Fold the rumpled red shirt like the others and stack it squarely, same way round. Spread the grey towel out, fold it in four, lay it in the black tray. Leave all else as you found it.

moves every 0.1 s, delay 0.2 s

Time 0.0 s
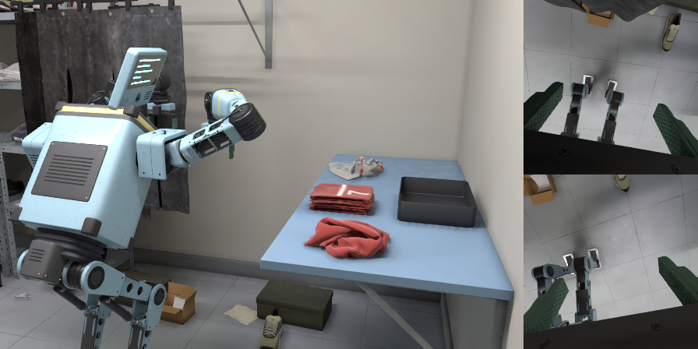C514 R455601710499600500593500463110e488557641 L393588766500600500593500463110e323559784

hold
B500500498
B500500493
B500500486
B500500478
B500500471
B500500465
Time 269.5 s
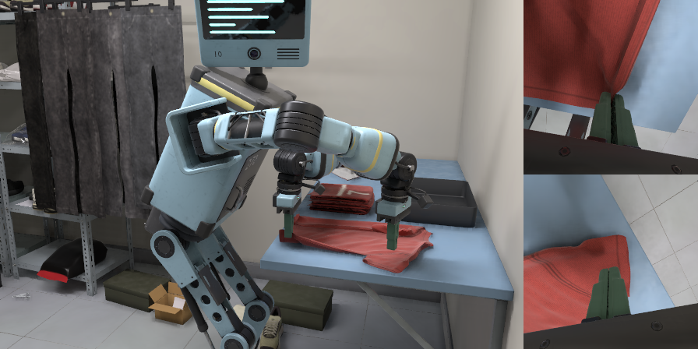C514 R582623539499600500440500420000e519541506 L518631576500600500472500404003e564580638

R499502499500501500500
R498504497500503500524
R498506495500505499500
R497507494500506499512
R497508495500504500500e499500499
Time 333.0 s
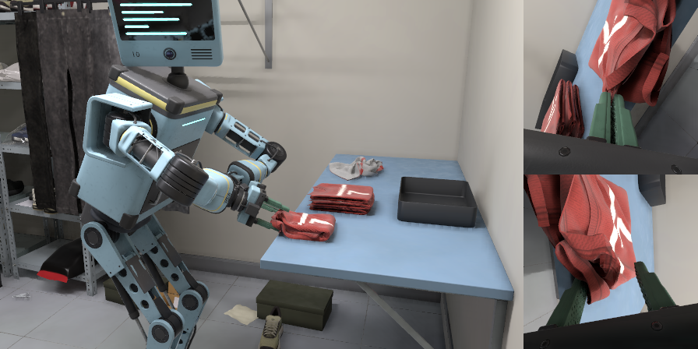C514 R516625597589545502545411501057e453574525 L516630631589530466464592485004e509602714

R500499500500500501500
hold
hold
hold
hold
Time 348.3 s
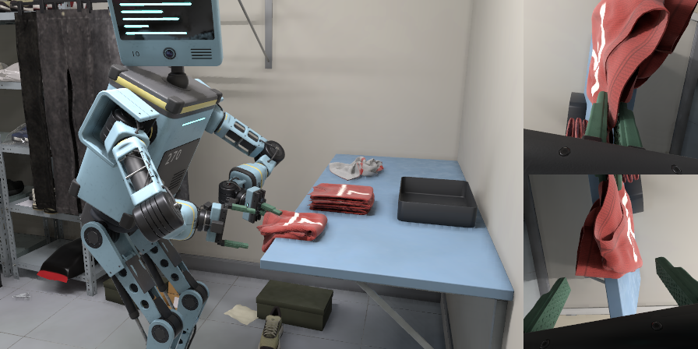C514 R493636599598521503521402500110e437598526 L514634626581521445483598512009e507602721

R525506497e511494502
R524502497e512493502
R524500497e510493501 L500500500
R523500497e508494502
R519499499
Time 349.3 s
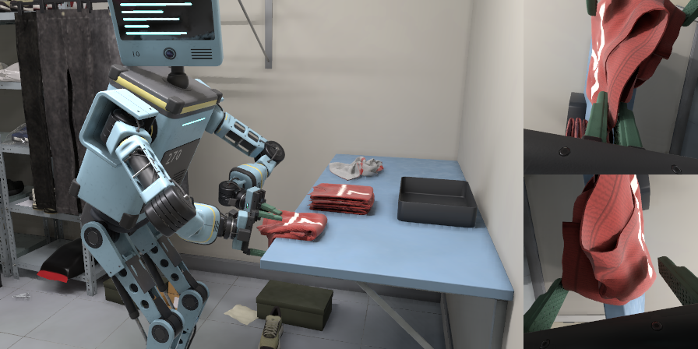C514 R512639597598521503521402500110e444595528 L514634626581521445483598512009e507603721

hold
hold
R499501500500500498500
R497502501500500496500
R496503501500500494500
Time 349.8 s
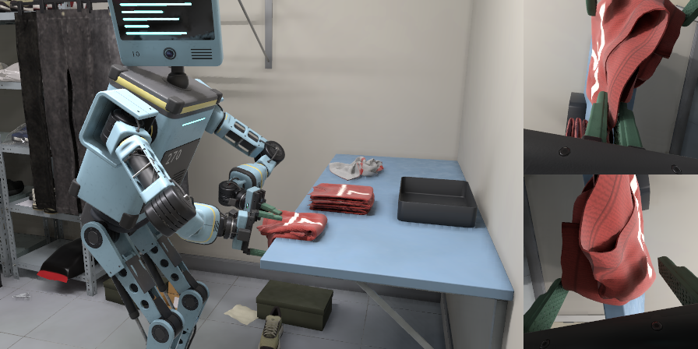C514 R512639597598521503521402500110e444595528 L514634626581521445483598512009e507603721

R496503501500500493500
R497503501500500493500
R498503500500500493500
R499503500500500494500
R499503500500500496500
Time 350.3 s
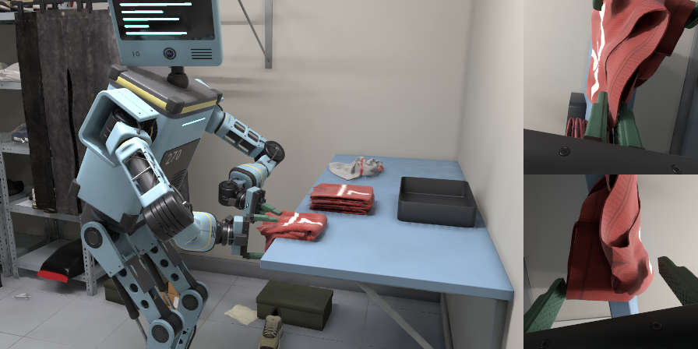C514 R510641597600508503508400500110e442600530 L514634626581521445483598512009e507603721

R500501500500500497500
R502500500
R504500500e505498502
R506500500
R506500500
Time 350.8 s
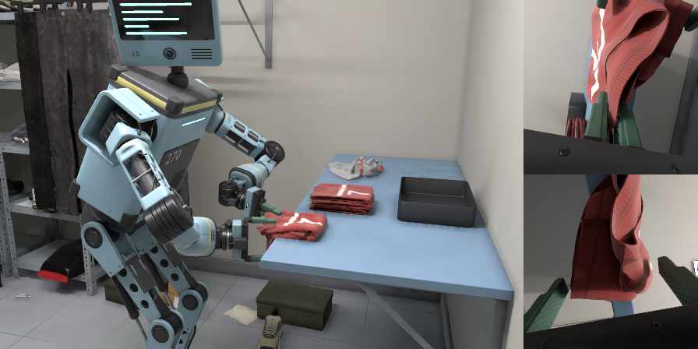C514 R511641597600503502503400500110e443601531 L514634626581521445483598512009e507603721

R506500500
R506500500
R506500501
R505500501
R505500500
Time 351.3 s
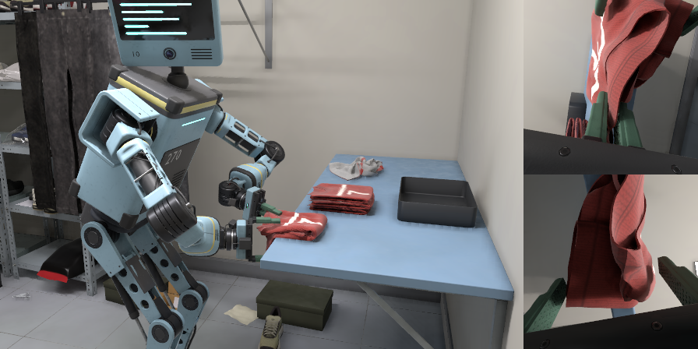C514 R514641597600503502503400500110e444601532 L514634626581521445483598512009e507603721

R506500499
R506500500
R506500500
R505500500
R505500500
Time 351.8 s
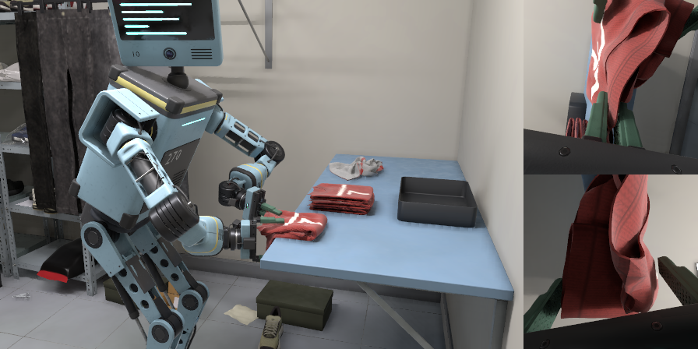C514 R517642598600503502503400500110e445600532 L514634626581521445483598512009e507603721

R506500500
R506500500
R504500500
hold
hold
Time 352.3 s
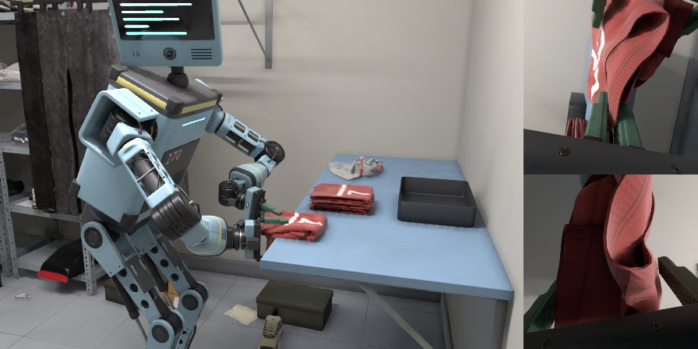C514 R520642597600503502503400500110e446600533 L514634626581521445483598512009e507603721

hold
R500498500
R500496501
R499495501500500501497
R498495500e503495498
R498495500
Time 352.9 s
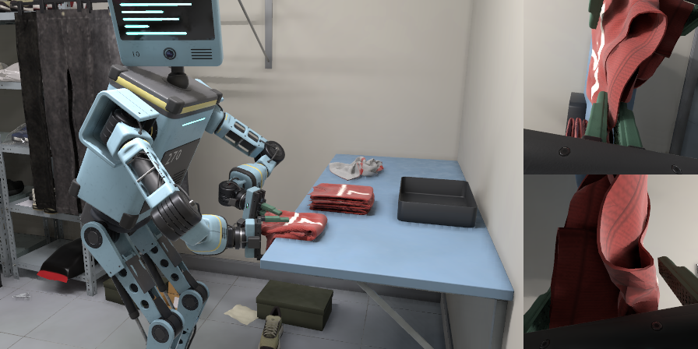C514 R520640598600504503504400500108e446599533 L514634626581521445483598512009e507603721

R497495501500500500497
R496496501
R496497501
R495498501
R495498501500500500497
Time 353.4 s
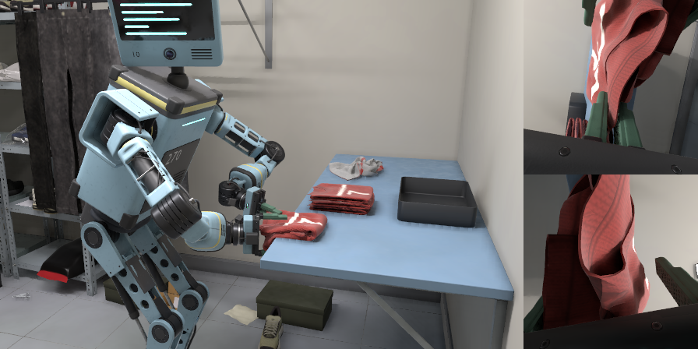C514 R518638598600504503504400500104e447598532 L514634626581521445483598512009e507603721

R495498501
R495498501
R495498501
R495498501500500500494
R495498502
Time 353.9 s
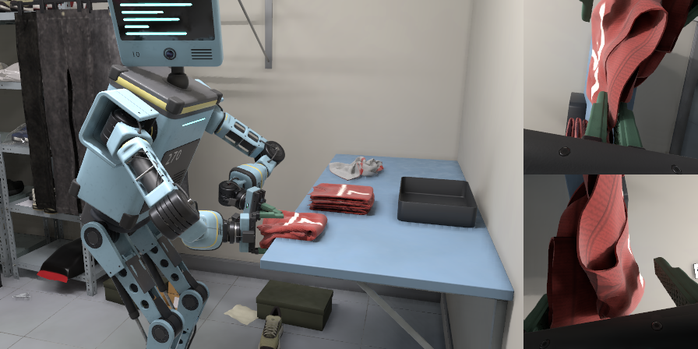C514 R515637599600504502504400500101e445598531 L514634626581521445483598512009e507603721

R495498502
R495497501500500501500
R495497501500500501490
R496497501500500501500
R496497501500500502500
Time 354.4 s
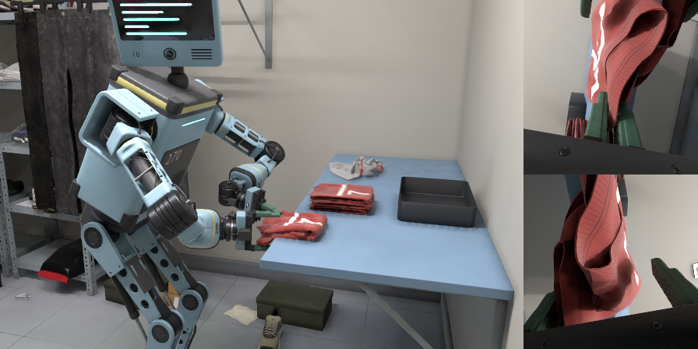C514 R513635599600505503505400500085e445598530 L514634626581521445483598512009e507603721

R496497501500500503500
R496497501500500503487
R497496501500500502500
R497496500500501502500
R497496500499501503500
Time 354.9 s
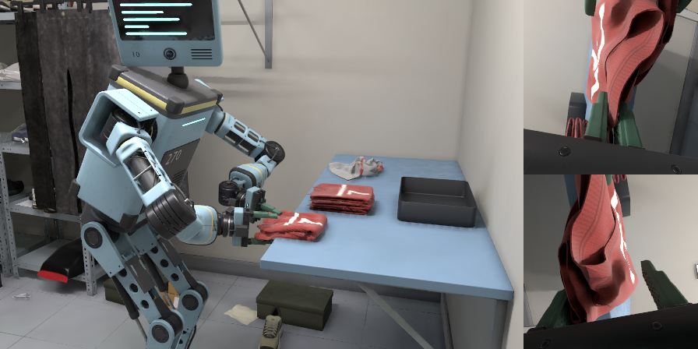C514 R510633600600510503510400500072e444597529 L514634626581521445483598512009e507603721

R498496501499500503483e503494498
R498495501500500503500e503493498
R498496500500500503500
R497496500500500503500
R497496500500500504490
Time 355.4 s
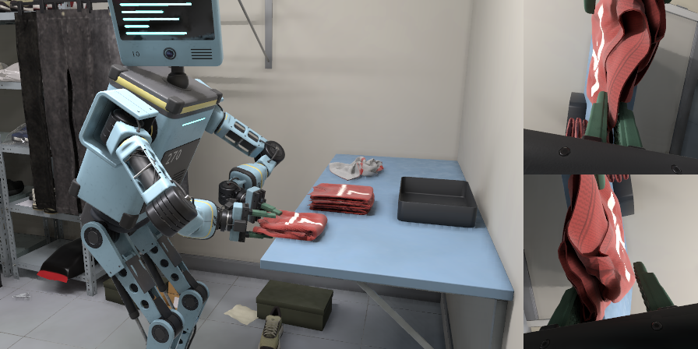C514 R509631600599515502515401501055e445595528 L514634626581521445483598512009e507603721

R498495500500500504500
R499496500500500503500
hold
hold
hold
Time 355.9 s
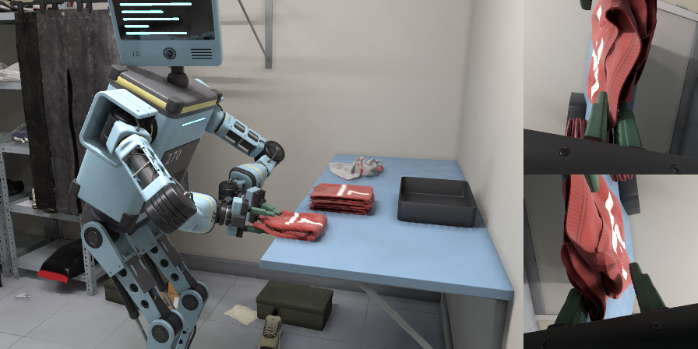C514 R508629600598521502521402501045e445593527 L514634626581521445483598512009e507603721

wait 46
R500501500500500500495
R500502500500500500486
R499503500
R499503499500500500490
R499504499
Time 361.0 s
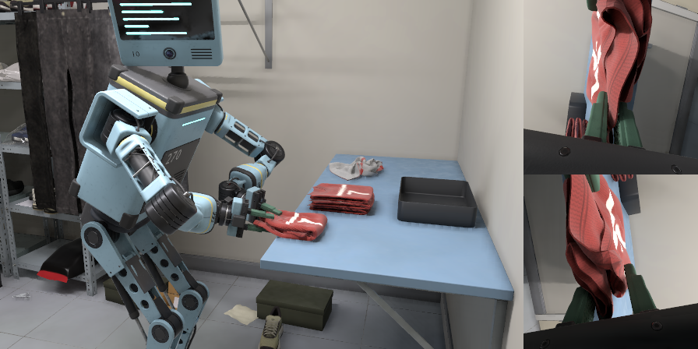C514 R508630600598521502521402501031e444594527 L514634626581521445483598512009e507603721

R499504500500500500490
R498503501501500500490
R498503500501500500494
R498503500500500500494
R498502500
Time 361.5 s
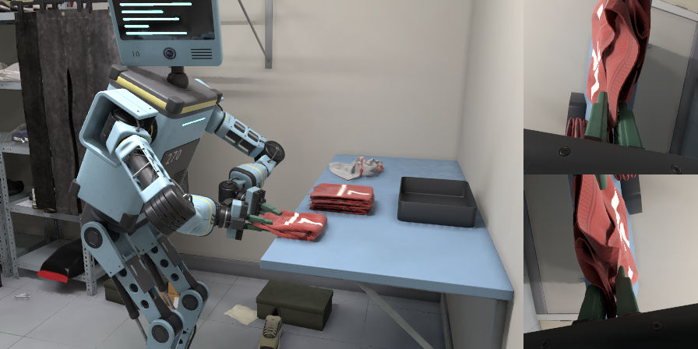C514 R507632600598521502521402500012e444595527 L514634626581521445483598512009e507603721

R499501500
hold
hold
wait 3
R502494499500500503500 L502494499501500503500
R504488498500500506500 L505488499503500505500
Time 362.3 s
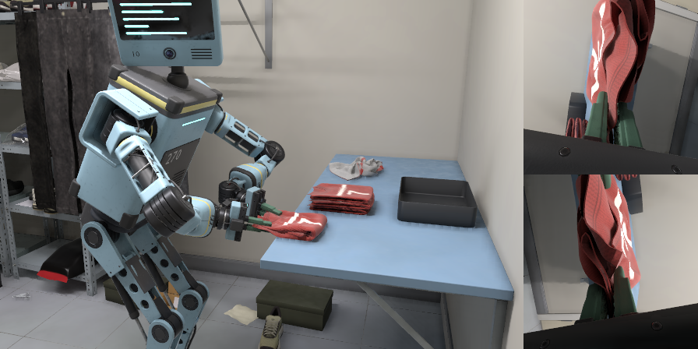C514 R507633600598521502521402500009e443595527 L514634626581521445483598512009e507603721

R508481497500500508500e508479493 L508481499505500507500e512482501
R510477495499500510500e510473492 L510477498506500509500e514477500
R512474494499500510500e509471492 L512474497506500509500e513475500
R513475495500500510500 L513474497506500508500e512475500
R515475496500500510500 L514475497505500508500e512475499
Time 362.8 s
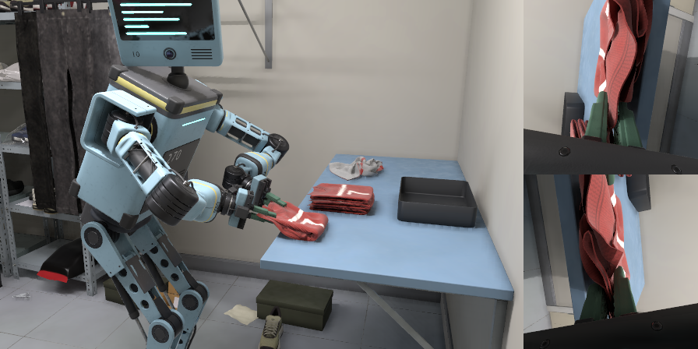C514 R510624599594534502534406501009e446587525 L518625626577534447472594519009e512596722

R516475495500501510500 L515476496505500509500
R516477494500501510500 L516477495506500508500
R517476494499500510500 L517476494505500507500
R518477494499500509500 L516476495505500507500
R518477495500500508500 L517476496505500507500
